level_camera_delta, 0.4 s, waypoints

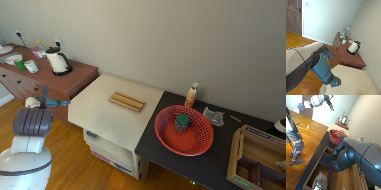R 634 576 130, -19 98 -6, -83 -13 54, 0, tips 21 47 153, 29 68 154, 6 68 154. L -419 457 430, 11 63 77, 99 0 -14, 91, tips 21 -2 153, 30 -113 155, 5 -113 154. Base. Head -14 44. Camera 1528, 0 69 72, 100 0 0

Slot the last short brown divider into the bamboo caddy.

R493522501502501497499t502522492i500486494m500493497 L500500500500500500499t500500500i500500500m500500500 B500500500
